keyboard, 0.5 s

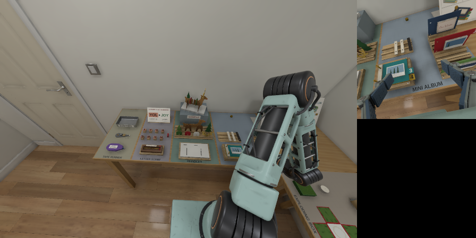R 485 659 369, 4 70 71, 100 0 -5, 124. Base. Camera 780, 0 71 71, 100 0 0

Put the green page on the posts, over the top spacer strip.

> d103 f5 s33 i4 q1 z14
